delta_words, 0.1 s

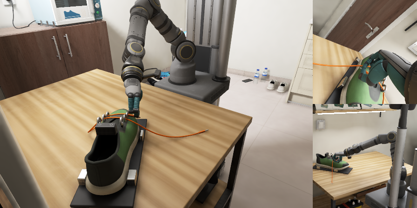R -68 302 467, 0 92 -38, 0 -38 -92, 0, tips 15 32 90, 16 43 92, 5 37 54. Base. Camera 1193, -2 48 87, 100 4 0

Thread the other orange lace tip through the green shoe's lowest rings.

R right 17 down 1 away 4 tipaway 2 ccw 5 tipright 1t500504498i501495497m500500500 B500500500
